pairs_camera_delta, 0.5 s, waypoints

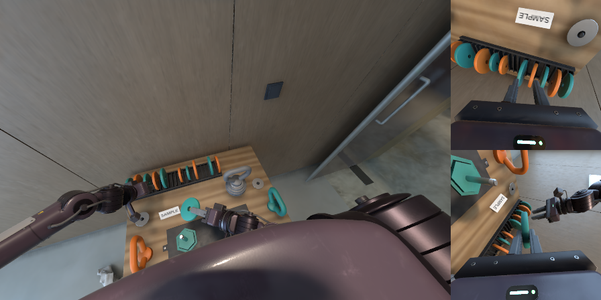R -110 229 565, -86 -4 51, -44 -46 -77, 14. L -347 175 674, 6 10 99, -91 42 1, 30. Base. Camera 822, 0 -60 -80

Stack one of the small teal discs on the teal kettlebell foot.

R: position x=-14 y=+94 z=+2 rotation rx=-3.9 ry=-13.9 rz=+14.0 grip=-14 | L: position x=-65 y=-16 z=+58 rotation rx=-7.5 ry=-8.7 rz=+10.0 | base forward=+1 left=-1 turn_left=+0.0
